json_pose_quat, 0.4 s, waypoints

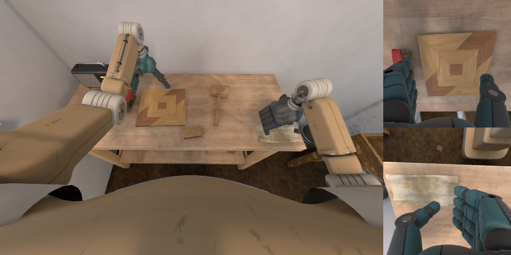R 426 -421 978, 5 -3 -100, -2 100 -3, 31, tips 0 -31 180, 43 26 184, 14 26 184, -14 26 184, -43 26 184. L 653 241 1036, 0 0 -100, 0 -100 0, 156, tips 0 97 180, 43 -93 183, 14 -93 183, -14 -93 183, -43 -93 183. Camera 85 -2 1571, 48 1 -88, 1 -100 0
{"right": {"position": [0.426, -0.421, 0.978], "rotation": [0.023, -0.012, 1.000, -0.013], "gripper": 0.031, "thumb": [0.000, -0.031, 0.180], "index": [0.043, 0.026, 0.184], "middle": [0.014, 0.026, 0.184], "ring": [-0.014, 0.026, 0.184], "little": [-0.043, 0.026, 0.184]}, "left": {"position": [0.653, 0.241, 1.036], "rotation": [0.001, -1.000, 0.000, 0.001], "gripper": 0.156, "thumb": [0.000, 0.097, 0.180], "index": [0.043, -0.093, 0.183], "middle": [0.014, -0.093, 0.183], "ring": [-0.014, -0.093, 0.183], "little": [-0.043, -0.093, 0.183]}}

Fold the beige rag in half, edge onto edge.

{"right": {"position": [0.422, -0.420, 0.953], "rotation": [0.005, -0.012, 1.000, -0.007], "gripper": 0.025, "thumb": [0.000, -0.027, 0.179], "index": [0.043, 0.024, 0.183], "middle": [0.014, 0.024, 0.183], "ring": [-0.014, 0.024, 0.183], "little": [-0.043, 0.024, 0.183]}, "left": {"position": [0.653, 0.242, 1.037]}}
